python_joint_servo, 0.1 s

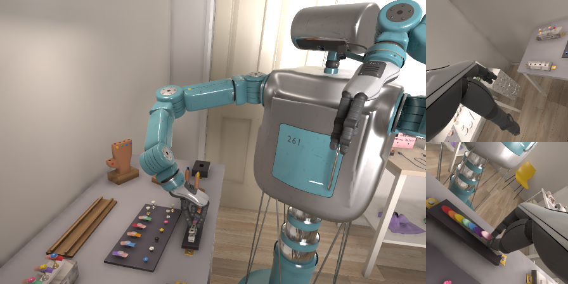R joints 83 45 -99 89 120 -67 -91, 423 -185 48, 0 0 -100, -54 84 0, 0, tips 16 36 125, 16 58 126, 7 45 63. L joints 113 39 -61 130 86 -112 86, 385 139 393, 0 0 -100, -100 0 0, 96, tips 15 12 123, 21 -106 124, 4 -106 125. Torso joints 302. Base. Camera 900 227 532, -74 -57 -35, -63 77 7
right.servo_j([1.452, 0.790, -1.728, 1.553, 2.087, -1.162, -1.594])
right.gripper.move(0.000)
right.move_thumb(0.016, 0.036, 0.125)
right.move_index(0.016, 0.058, 0.126)
right.move_middle(0.007, 0.045, 0.063)
left.servo_j([1.965, 0.681, -1.068, 2.269, 1.501, -1.952, 1.500])
left.gripper.move(0.096)
left.move_thumb(0.015, 0.012, 0.123)
left.move_index(0.021, -0.106, 0.124)
left.move_middle(0.004, -0.106, 0.125)
torso.move(0.302)
base.move(0.000, 0.000, 0.000)

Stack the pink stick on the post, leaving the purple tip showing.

right.servo_j([1.449, 0.789, -1.728, 1.552, 2.086, -1.160, -1.596])
right.move_thumb(0.015, 0.046, 0.122)
right.move_index(0.018, 0.047, 0.122)
